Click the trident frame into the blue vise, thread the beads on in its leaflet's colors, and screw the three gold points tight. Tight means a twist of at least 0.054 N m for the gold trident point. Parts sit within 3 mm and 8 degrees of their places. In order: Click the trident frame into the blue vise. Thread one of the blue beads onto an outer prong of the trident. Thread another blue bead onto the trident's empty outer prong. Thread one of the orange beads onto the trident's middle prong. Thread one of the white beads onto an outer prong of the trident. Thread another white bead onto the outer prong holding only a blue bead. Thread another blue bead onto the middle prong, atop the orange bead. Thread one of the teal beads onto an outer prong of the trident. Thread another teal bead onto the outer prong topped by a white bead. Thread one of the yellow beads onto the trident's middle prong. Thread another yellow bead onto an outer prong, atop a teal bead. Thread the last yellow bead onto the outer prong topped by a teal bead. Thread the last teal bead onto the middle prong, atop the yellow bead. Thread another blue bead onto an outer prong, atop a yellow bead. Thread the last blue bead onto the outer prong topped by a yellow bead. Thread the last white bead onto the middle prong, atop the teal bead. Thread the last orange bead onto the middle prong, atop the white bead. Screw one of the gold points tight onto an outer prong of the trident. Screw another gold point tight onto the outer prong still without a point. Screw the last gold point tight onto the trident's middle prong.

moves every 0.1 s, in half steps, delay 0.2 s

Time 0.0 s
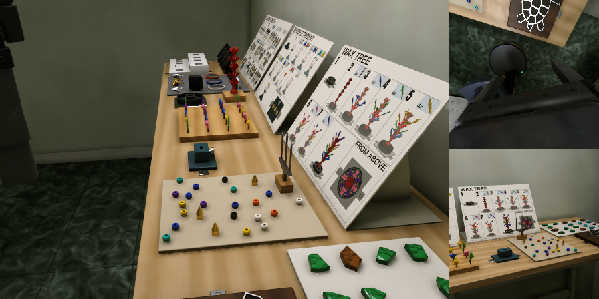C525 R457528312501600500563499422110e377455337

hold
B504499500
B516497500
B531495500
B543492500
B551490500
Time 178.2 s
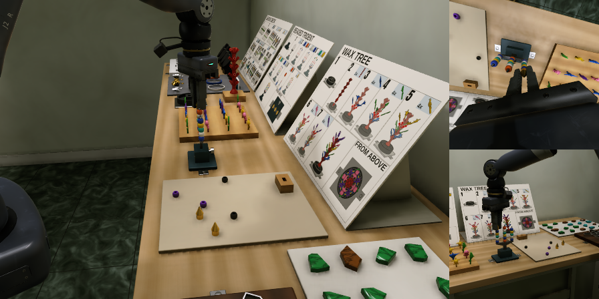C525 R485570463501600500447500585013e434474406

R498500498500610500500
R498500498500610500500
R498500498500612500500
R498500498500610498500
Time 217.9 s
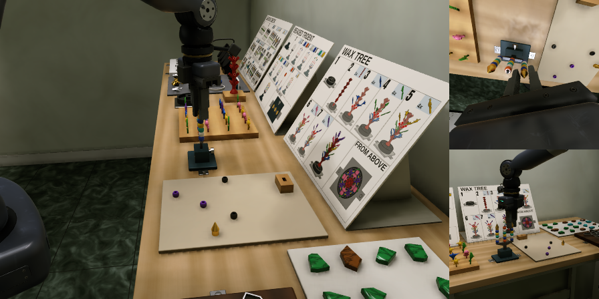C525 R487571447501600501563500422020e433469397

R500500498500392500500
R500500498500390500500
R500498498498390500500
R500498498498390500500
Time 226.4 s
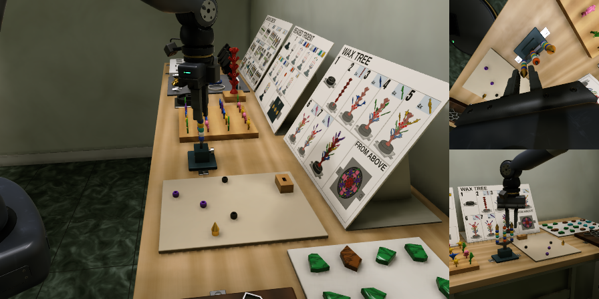C525 R487571447500600501527499596020e433469397

R500498498500398500500
R500498498500436500500
hold
hold
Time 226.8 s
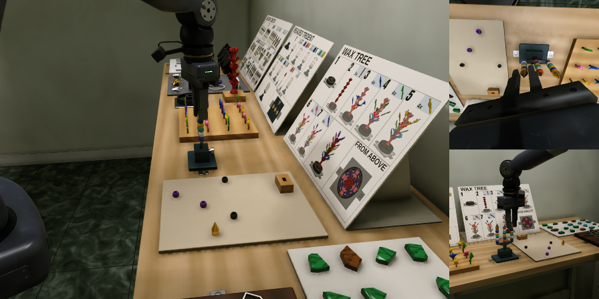C525 R487571447501600500452500588020e433469397

hold
R498500498502500500480
hold
R500498498
hold
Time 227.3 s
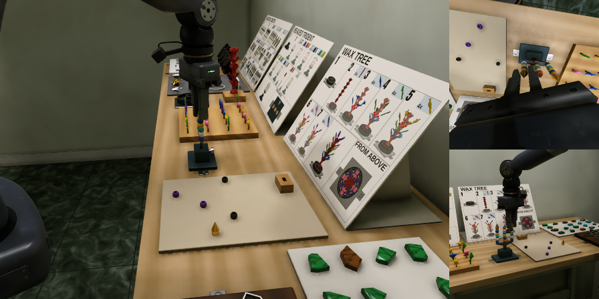C525 R486571447501600501449500586015e433469397

R500498498500522500500
R500498498500560498500
R500498498500588498500
R500498498500596500500
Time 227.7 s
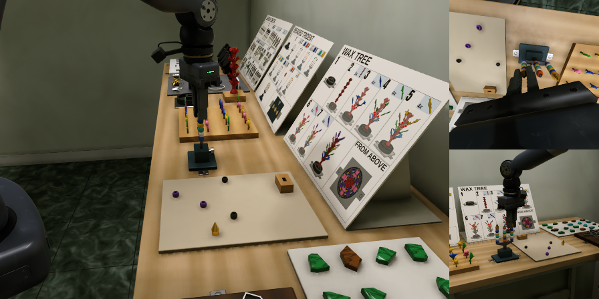C525 R486571447500600501455500589013e433469397

R500498498500598500500
R500498498500596500500
R500498498500596500500
R500498498500598500500
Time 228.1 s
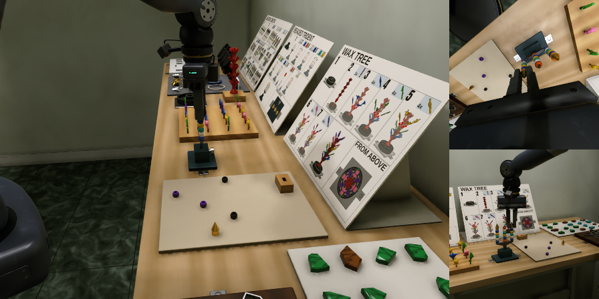C525 R486571447501600501522499597013e433469397

R500498498500598500500
R500498498500598500500
R500498498500598500500
R500498498500598500500
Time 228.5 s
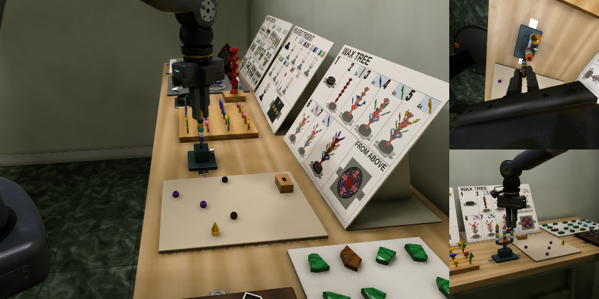C525 R486571447501600500582499558013e433469397

R500498498500598498500
R500498500502596498500
R500498500502596500500
R500498498500598500500
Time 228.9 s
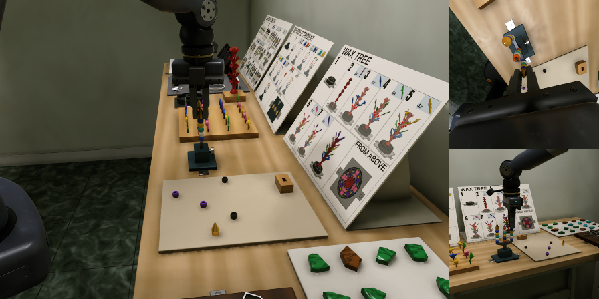C525 R486571447501600500599499488013e433469397

R500498496500576500500
R500498498500538500500
hold
hold
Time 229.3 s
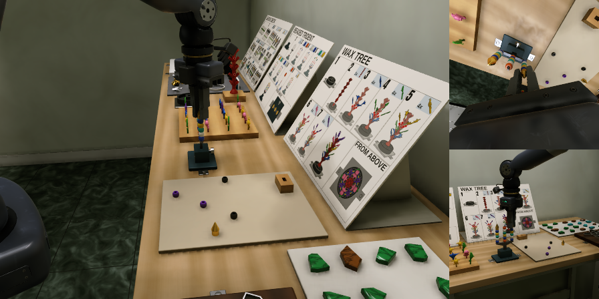C525 R487571447501600500570500429013e433469397

R500498498502500500510
R500498498500500500508
R498498498500500500500
R498500498
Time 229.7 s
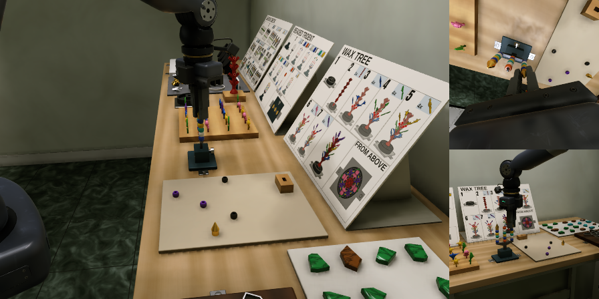C525 R487571447501600501567500426015e433469397

hold
hold
hold
R500488498500500500503
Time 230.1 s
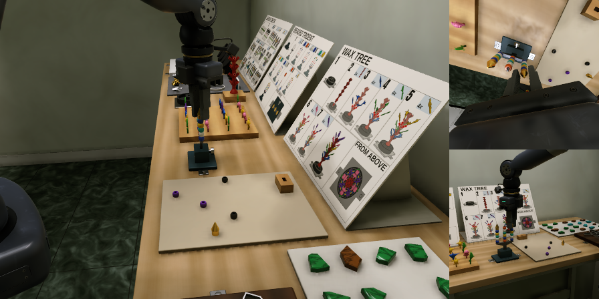C525 R487571447501600501567500426021e433469397

R500472496
R500456488500494500500
R501450476500486500500
R504472460500478500500
R506502448500470500500
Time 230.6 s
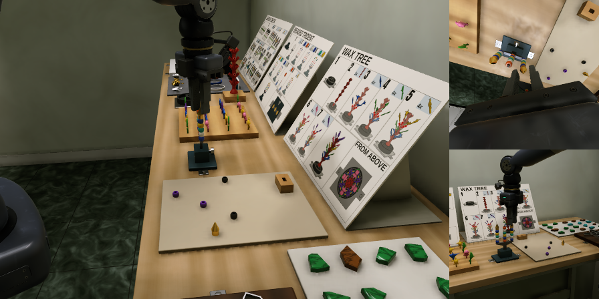C525 R487565446501600501568500427024e431467395

R506518444500464500500
R506520442500464500500
R508522442500464500500
R508524442500464500500
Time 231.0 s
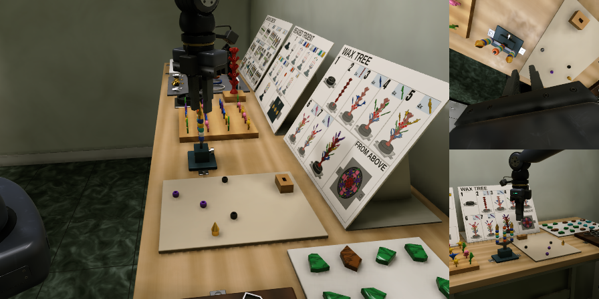C525 R488564436501600501583500444024e430464390

R506524444500464500500
R506522444500464500500
R506522442500466500500
R506522442498466500500
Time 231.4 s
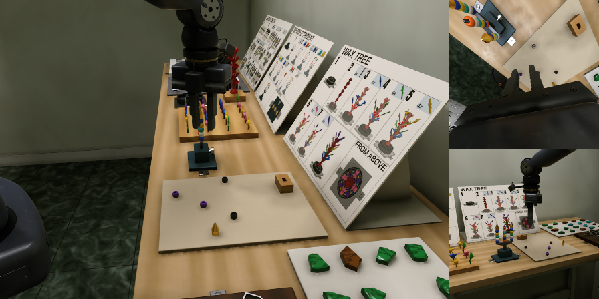C525 R490569424501600501595500468024e431463385

R508524444498464498500
R508524444500464498500
R506524444500464500500
R506522442500464500500
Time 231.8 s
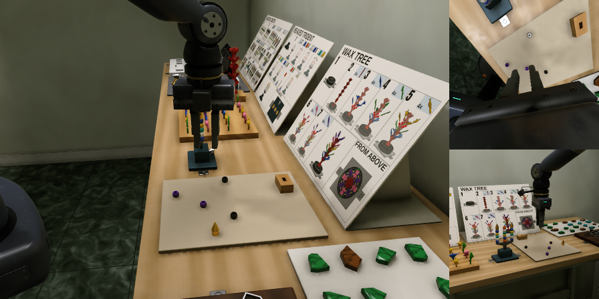C525 R491575411501600500600499495024e433463381

R506522444500466500500
R506524444500466500500
R506524444500464500500
R508524444500464500500
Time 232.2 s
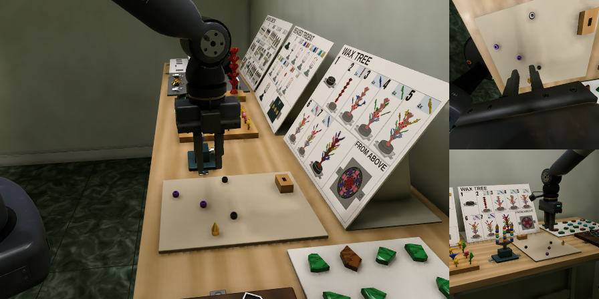C525 R493580399501600501598499522024e435464377

R506524444500464498500
R506524446498466498500
R504524456498472500500
R503528468500480500500
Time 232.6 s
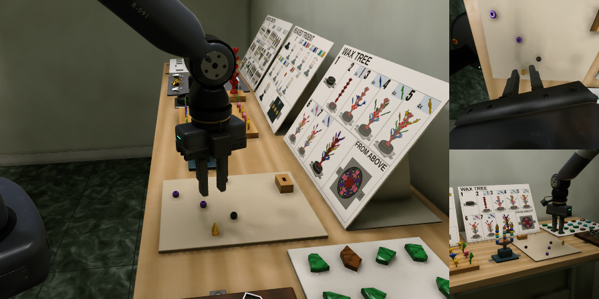C525 R495586387501600501588499547024e439465373

R501530482500488500500
R500526492
R500514498
hold
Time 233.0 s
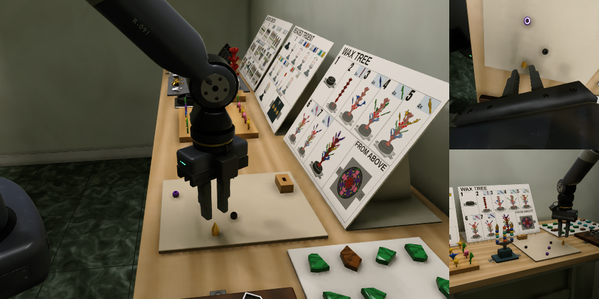C525 R496592379501600501579499561024e444467370

hold
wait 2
R498500502
hold
hold
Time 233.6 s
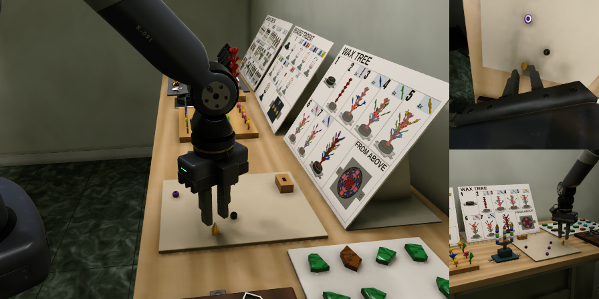C525 R496594379501600500579499561024e445468370

hold
R500506500
R500516500
R500526500
R498530500
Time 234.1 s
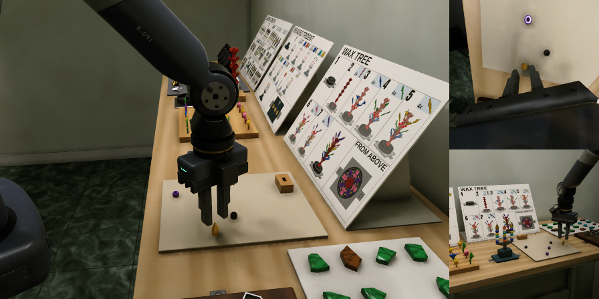C525 R496594380501600500579499561024e446468371

R500526500
R498518498
R500508498
hold
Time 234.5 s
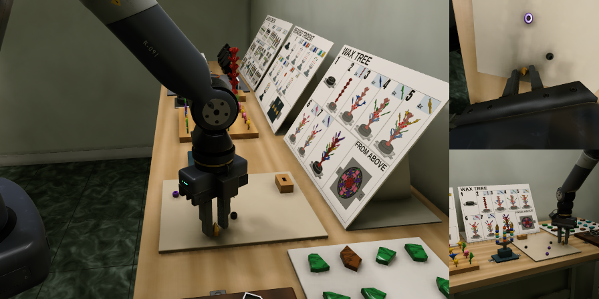C525 R496600380500600500579499561024e450471372

hold
R498498500500500500476
hold
hold
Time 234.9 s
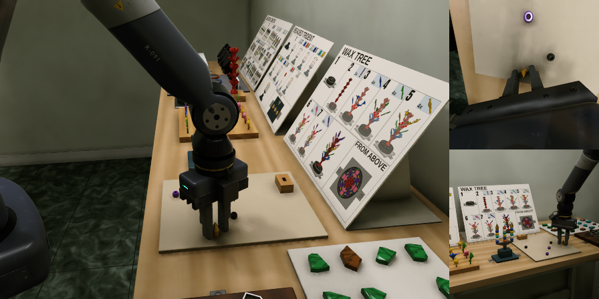C525 R496601380501600500579499561023e451472372

hold
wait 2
R500488500
R498474504500498498500
R497462522500488498500
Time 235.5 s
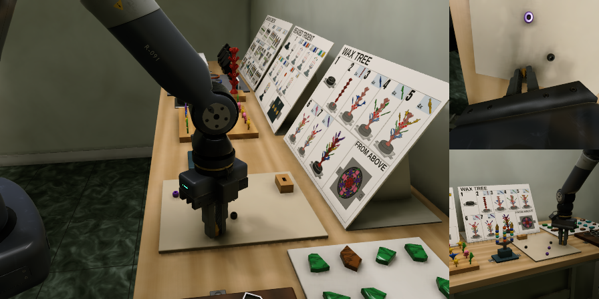C525 R496601380500600500579499561013e451472372

R494456540500476500500
R492458554500468502500
R490462560500464500500
R490464562500462500500
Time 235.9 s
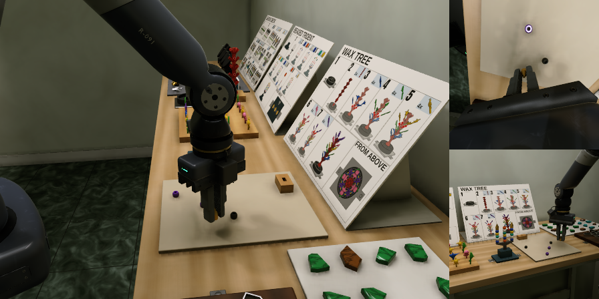C525 R495594384501600500573499568013e445468373

R490464562502462500500
R492462562502464500500
R490462562500464500500
R490464562500464500500
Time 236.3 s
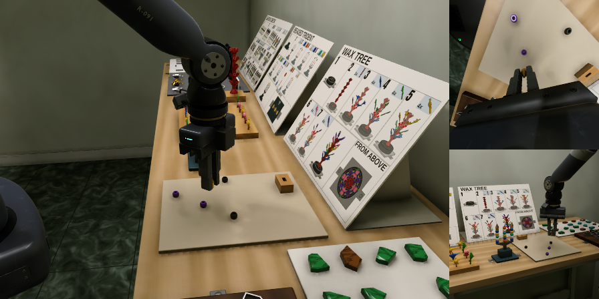C525 R493586398501600500551499586013e439466378

R490464562500464500500
R492464562500464500500
R492464562500462502500
R490462562502462502500
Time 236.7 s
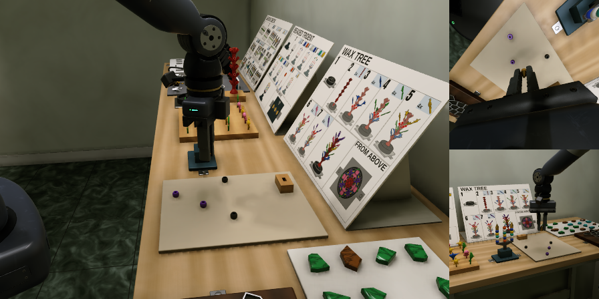C525 R491578412501600500526500597013e434464382

R490464562502464500500
R490464562500464500500
R492464562500464500500
R492464562500464500500
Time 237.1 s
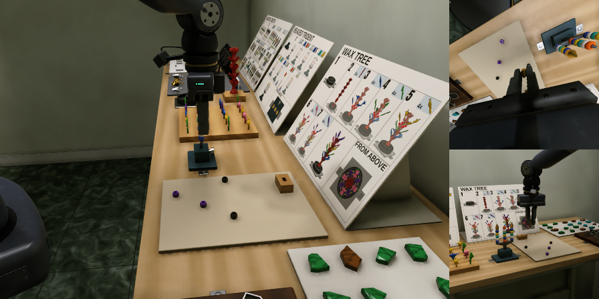C525 R489570426501600501497499600013e431464387

R490468562500462500500
R490474564502462500500
R491482566502464500500
R492498558500470500500
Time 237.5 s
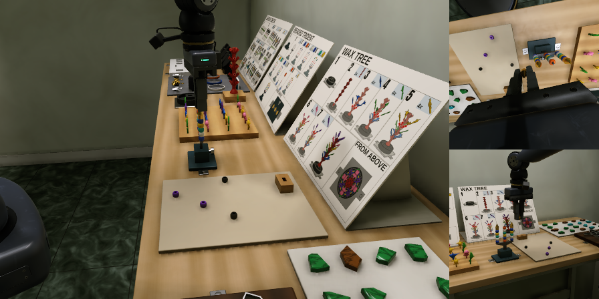C525 R487562440501600500470500595013e430465392

R494512546500476500500
R495522526502486500500
R498522510502494500500
R498514500
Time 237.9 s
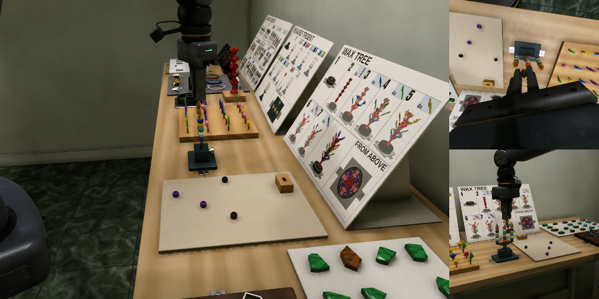C525 R486561454501600500448501586013e431469399

hold
hold
R500498498
hold
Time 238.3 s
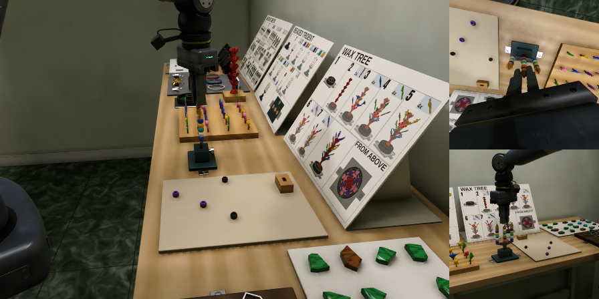C525 R485565455501600501446500584013e432470400

hold
hold
R500498496
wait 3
R500504498
R500510498
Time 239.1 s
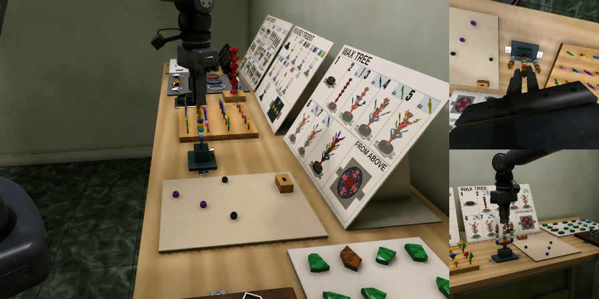C525 R485565455501600501446500584013e432470400

R500512498
R500510498
hold
R500502498
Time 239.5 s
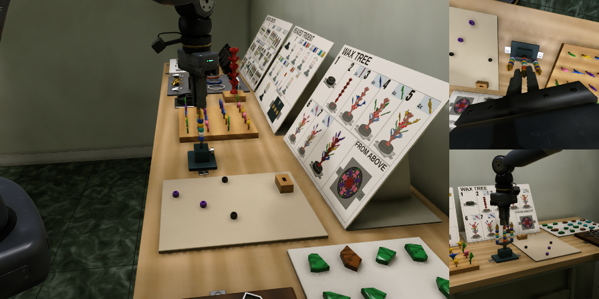C525 R485567455501600501446500584013e433470400

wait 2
R500502498500546500500
R500502498500592500500
R500502498500610500500
R500502498500610500500
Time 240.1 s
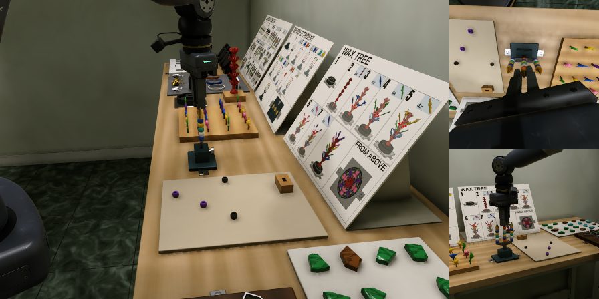C525 R485567455501600501467500594013e433470401

R500502498500610500500
R500502498500610500500
R500502498500612500500
R500502498500612500500
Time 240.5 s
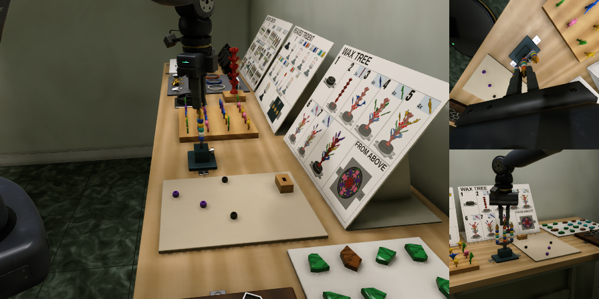C525 R485567455501600501547499588013e433470401

R500502498500610500500
R500502498500612500500
R500502498500612500500
R500502498500610500500
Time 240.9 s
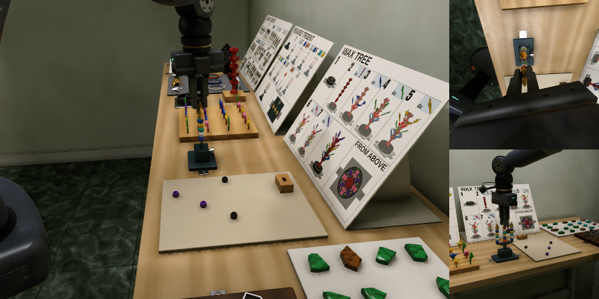C525 R485567455501600501597499524013e433470401

R500502498500610500500
R500502498500610500500
R500502498500610500500
R500502498500612498500
